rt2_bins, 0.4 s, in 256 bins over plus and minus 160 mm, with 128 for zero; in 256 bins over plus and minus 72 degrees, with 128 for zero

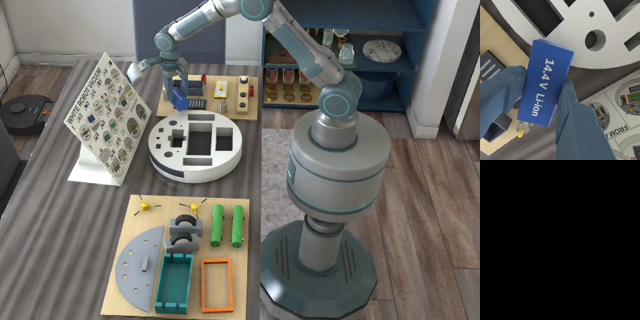R 598 -206 885, 1 1 -100, 84 54 2, 41. Base. Camera 337 1475 2103, 0 -74 -67, -100 -2 2

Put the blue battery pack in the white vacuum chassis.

0 123 216 128 128 129 89 173 128 128 128
